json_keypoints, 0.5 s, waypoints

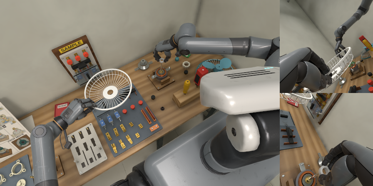R 573 -226 189, 0 0 -100, 82 57 0, 20, tips 17 30 123, 25 67 125, 6 67 124, -14 43 56. L 490 209 230, 24 -64 -73, -25 68 -69, 0, tips 17 -42 123, 24 -54 124, 6 -51 125, -14 -43 57. Base. Camera 58 140 928, 47 -18 -87, -50 -86 -9
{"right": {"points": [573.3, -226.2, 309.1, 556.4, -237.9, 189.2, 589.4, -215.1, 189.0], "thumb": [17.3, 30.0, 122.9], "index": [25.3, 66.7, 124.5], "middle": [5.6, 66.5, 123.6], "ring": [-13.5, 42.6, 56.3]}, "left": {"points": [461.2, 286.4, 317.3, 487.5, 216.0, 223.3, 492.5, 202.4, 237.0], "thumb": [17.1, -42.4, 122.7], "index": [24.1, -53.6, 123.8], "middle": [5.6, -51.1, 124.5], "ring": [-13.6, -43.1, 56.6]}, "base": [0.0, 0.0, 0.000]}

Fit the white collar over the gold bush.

{"right": {"points": [573.7, -226.5, 269.2, 562.6, -234.0, 149.3, 583.1, -219.7, 149.2], "thumb": [18.3, 38.3, 120.9], "index": [25.4, 61.6, 123.4], "middle": [5.6, 63.5, 123.6], "ring": [-13.3, 41.9, 57.0]}, "left": {"points": [461.5, 286.8, 317.1, 487.9, 216.4, 223.1, 492.9, 202.4, 237.2], "thumb": [26.5, -88.3, 90.7], "index": [21.1, -21.8, 102.0], "middle": [6.6, -24.0, 104.4], "ring": [-13.5, -43.2, 56.7]}}
